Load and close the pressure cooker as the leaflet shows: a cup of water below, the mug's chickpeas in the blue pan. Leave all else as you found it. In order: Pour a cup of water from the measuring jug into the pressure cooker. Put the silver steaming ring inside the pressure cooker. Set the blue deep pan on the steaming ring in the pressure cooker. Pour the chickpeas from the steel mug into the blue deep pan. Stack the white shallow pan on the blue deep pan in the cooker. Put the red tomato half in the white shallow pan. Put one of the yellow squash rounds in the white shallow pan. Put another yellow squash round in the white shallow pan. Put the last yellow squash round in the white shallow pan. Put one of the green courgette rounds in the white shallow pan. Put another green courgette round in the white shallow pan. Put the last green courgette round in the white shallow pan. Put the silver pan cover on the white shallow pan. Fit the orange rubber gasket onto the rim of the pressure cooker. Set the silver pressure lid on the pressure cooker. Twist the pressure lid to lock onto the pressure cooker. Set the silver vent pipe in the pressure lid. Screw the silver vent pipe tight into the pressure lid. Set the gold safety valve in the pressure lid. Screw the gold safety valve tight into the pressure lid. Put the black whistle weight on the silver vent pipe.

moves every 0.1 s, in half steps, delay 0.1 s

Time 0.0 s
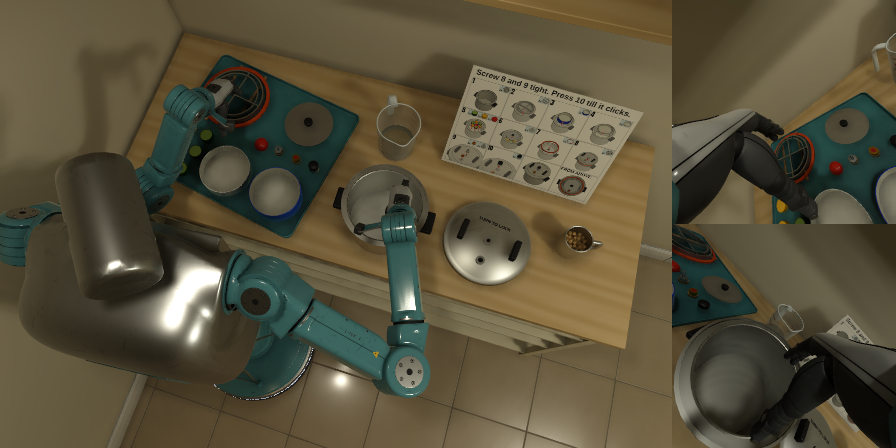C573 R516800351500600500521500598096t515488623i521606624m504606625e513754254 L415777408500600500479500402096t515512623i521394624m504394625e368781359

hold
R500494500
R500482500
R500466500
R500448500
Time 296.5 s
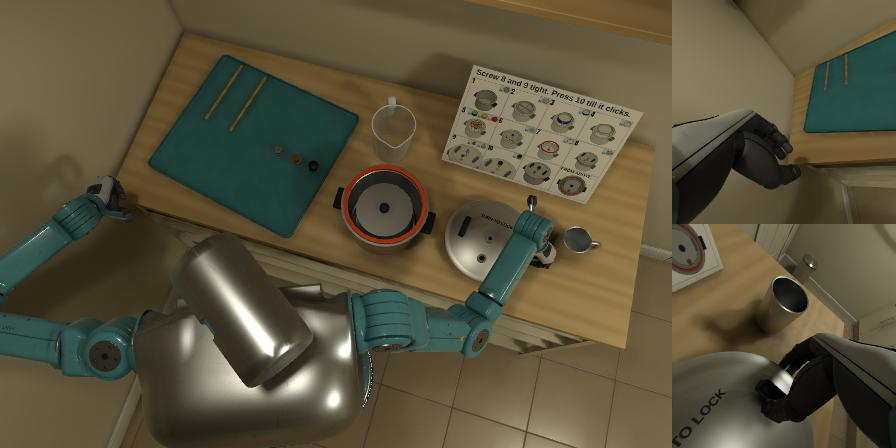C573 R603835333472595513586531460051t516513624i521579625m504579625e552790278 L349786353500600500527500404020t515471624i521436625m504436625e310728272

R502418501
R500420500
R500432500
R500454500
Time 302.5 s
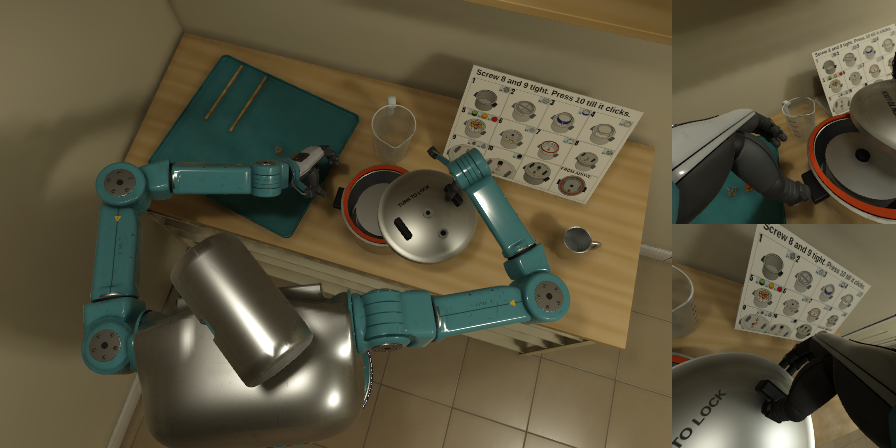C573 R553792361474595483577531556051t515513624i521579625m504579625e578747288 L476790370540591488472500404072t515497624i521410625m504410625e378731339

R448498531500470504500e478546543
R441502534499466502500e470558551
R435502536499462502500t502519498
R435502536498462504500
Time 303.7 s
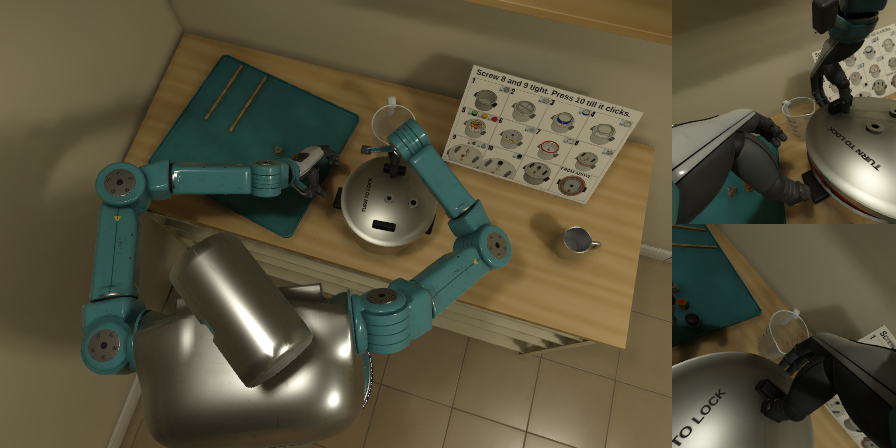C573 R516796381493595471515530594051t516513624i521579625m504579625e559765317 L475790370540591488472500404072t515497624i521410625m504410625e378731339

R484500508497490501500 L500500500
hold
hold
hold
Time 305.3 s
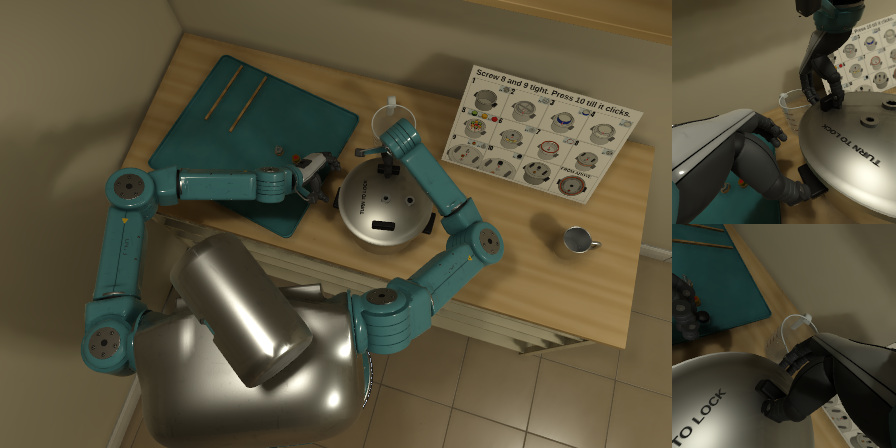C573 R513801382496595469509531595051t516513624i521579625m504579625e556767319 L476801370540591488471500404072t515497624i521410625m504410625e379738338

R500506500 L509562495e515538495
L510556496e518536494
L515550495
L515544495
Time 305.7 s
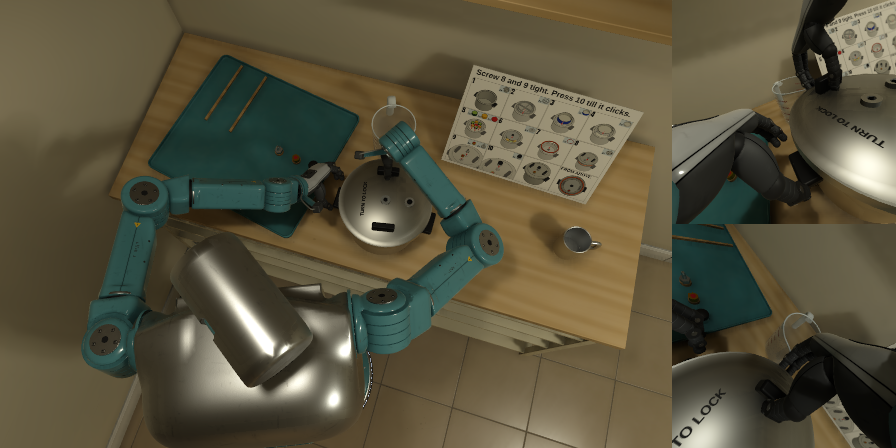C573 R513802383496595470509530595051t516513624i521579625m504579625e556768318 L478814369540591488471500404072t515497624i521410625m504410625e383747337

R500498500 L512536496
L510528498501502498500
Rt499518498 L505516498
L501504498500500500500
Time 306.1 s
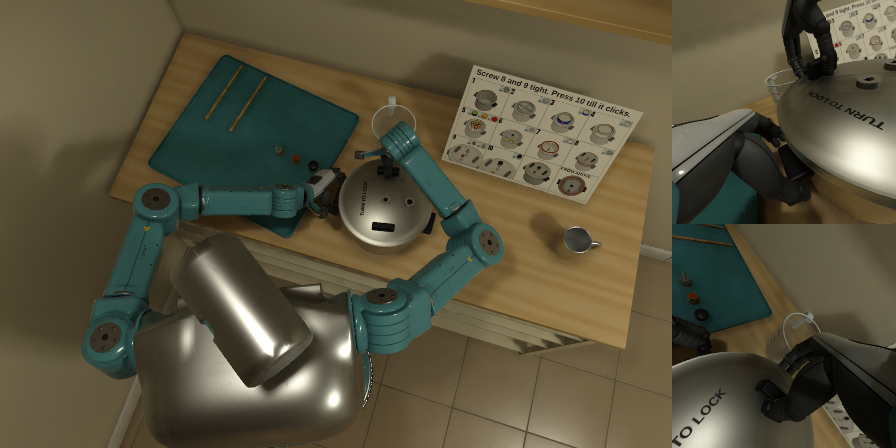C573 R513803383496595470509530595051t515513624i521579625m504579625e556768318 L481821368541591488471500404072t515497624i521410625m504410625e386754336

hold
hold
hold
R500498500
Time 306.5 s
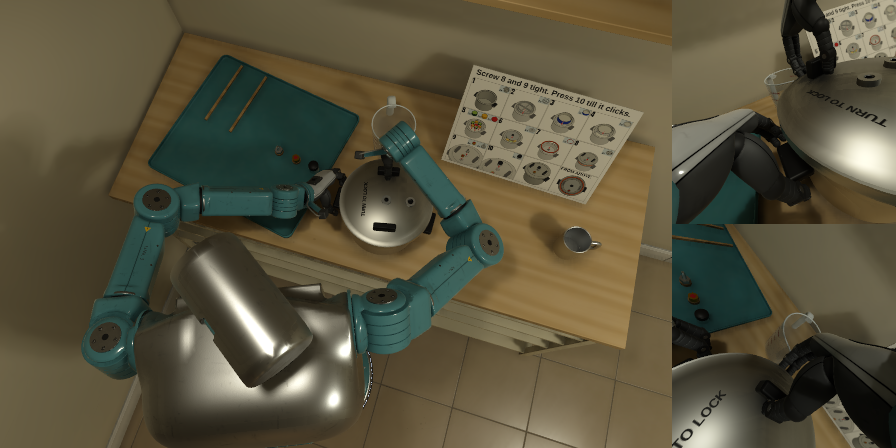C573 R513803383496595470509530595051t514513624i521579625m504579625e556768318 L481821368541591488471500404072t515497624i521410625m504410625e386754336

R500500500
R500502500
R500502500
R500502500
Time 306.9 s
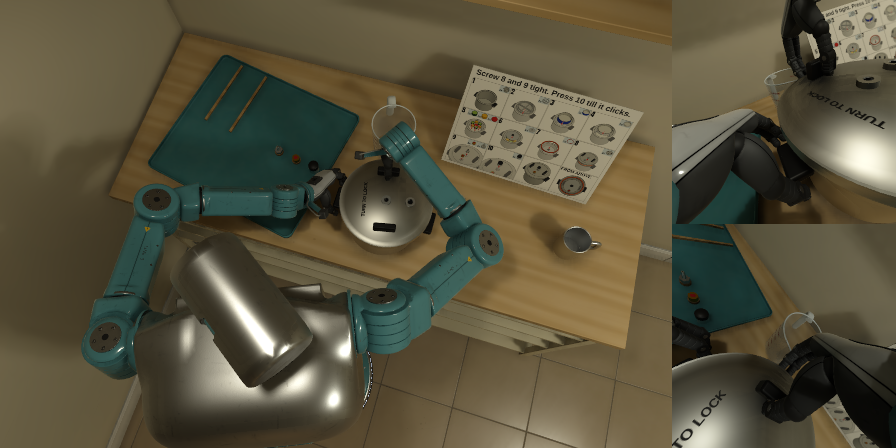C573 R513803383496595470509530595051t514513624i521579625m504579625e556768318 L481821368541591488471500404072t515497624i521410625m504410625e386754336

R501504498
R501504498t501519498
R500504500
R500504500
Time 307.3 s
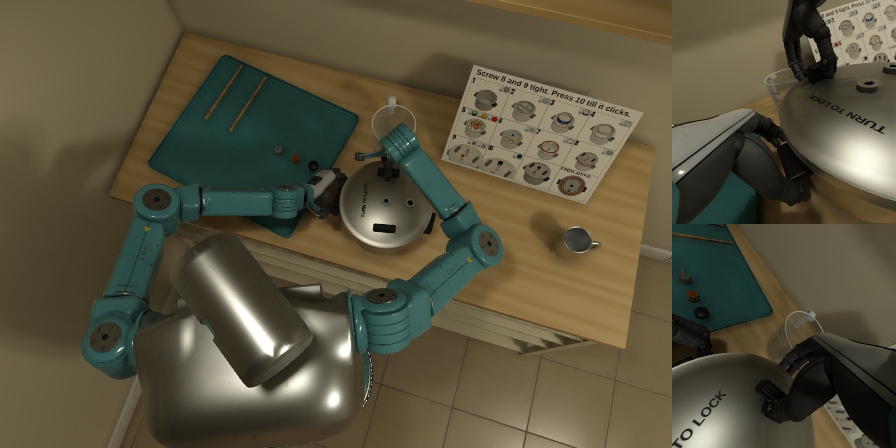C573 R513805382496595470509530595051t514513624i521579625m504579625e556769317 L481821368541591488471500404072t515497624i521410625m504410625e386754336

R500504500
R500504500
R500504500
R500498500
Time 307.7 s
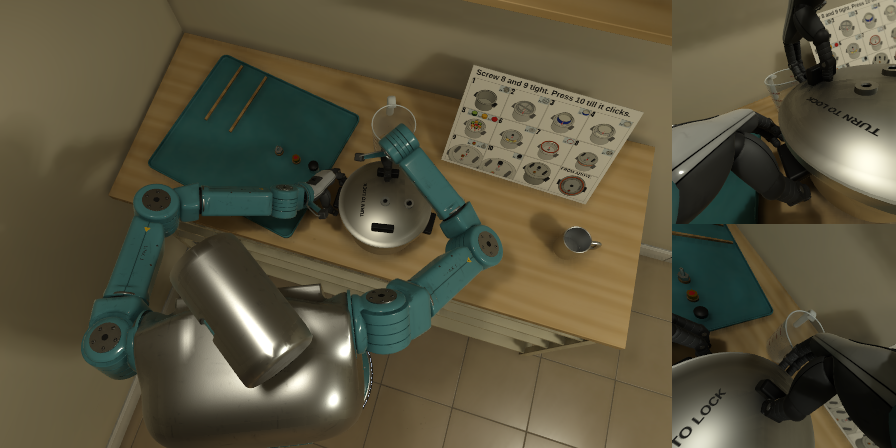C573 R513805383496595470510530595050t515513624i521579625m504579625e556769317 L481821368541591488471500404072t515497624i521410625m504410625e386754336

hold
hold
hold
hold
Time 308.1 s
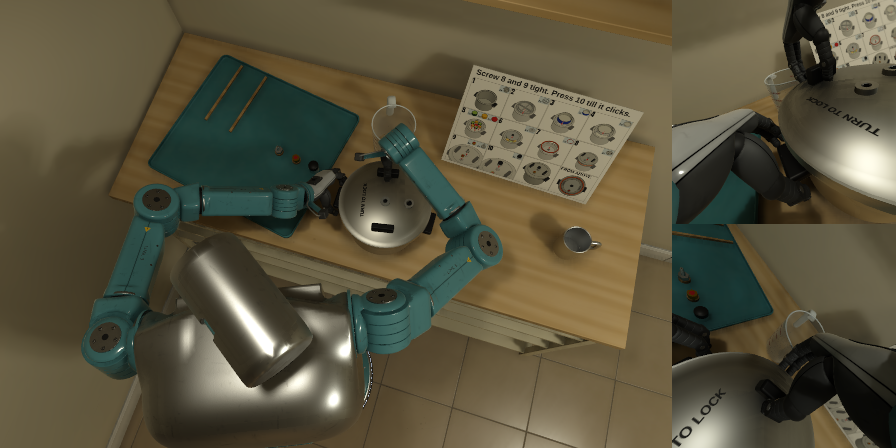C573 R513805383496595470510531595050t516513624i521579625m504579625e555769318 L481821368541591488471500404072t515497624i521410625m504410625e386754336

hold
R504498500497504501500 Lt500497500i500503500m500502500
R507498499497510501500t500525496i500480496m501489498 Lt500494500i500506500m500505500
R514498497498516499500t500526495i500479495
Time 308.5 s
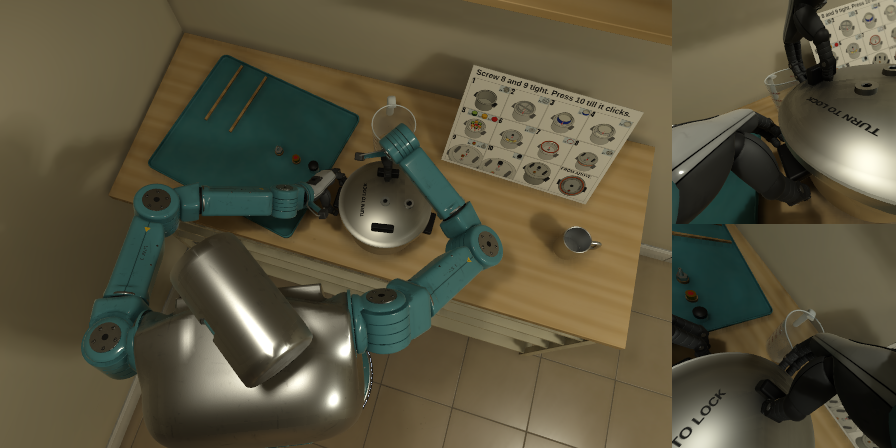C573 R513805383496595470511531594050t515513624i521579625m504579625e556769317 L481821368541591488471500404070t515495624i521411625m504411625e386754336

R519498495496522498500 Lt500495500i500506500m500505500
R526498494496528500500 Lt500495500i500506500m500505500
R530498491497534501500 Li500501500m500505500
R531498487497538501500 Lt500501500m500505500
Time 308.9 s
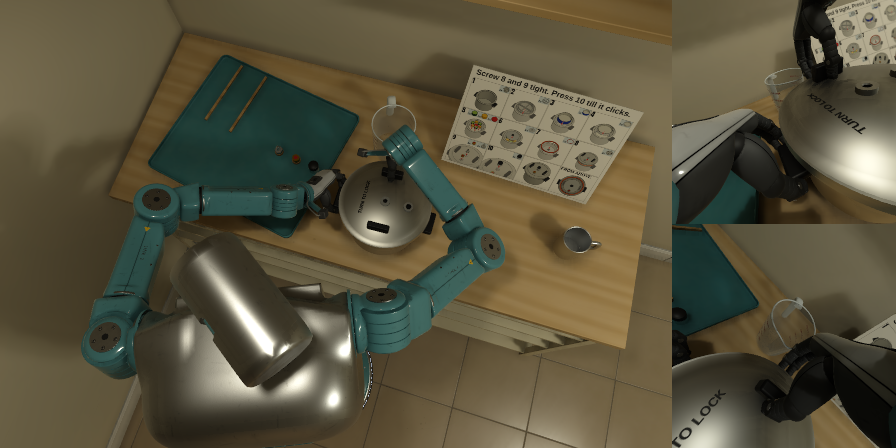C573 R517805382491595471528531591050t516514624i522578625m505579625e557769316 L481821368541591488471500404058t515490624i521417625m504417625e386754336

R530498486497538501500 Lt500491500i500507500m500503500
R530498484496538500500 Lt501479498i500515499m500506499
R529498482497538501500 Lt502470494i500520497m500509498
R527498481497538501500
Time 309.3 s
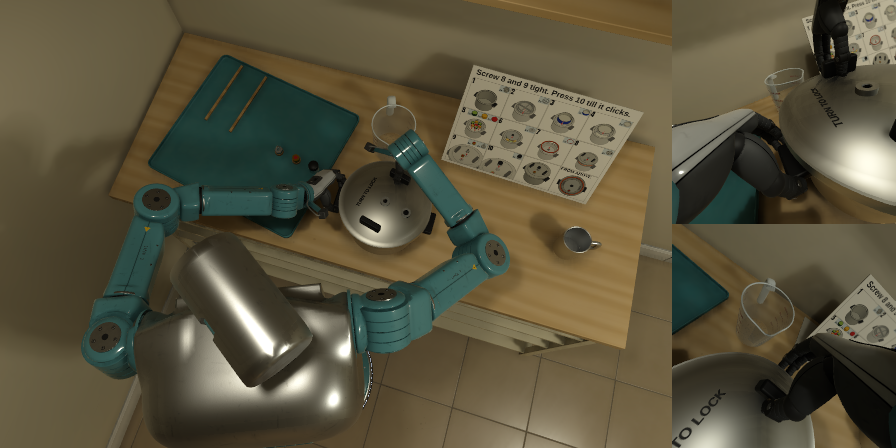C573 R524806379483595475553530579049t516514624i522578625m505579625e559769313 L481821368541591488471500404055t515488625i521418625m504417626e386753336

R526498478497538501500 Lt502470494i499521497m500512498
R523498477497538501500e513496484 Lt502471494
R521498474497536501500e524480484
R520498473497536501500e530468486
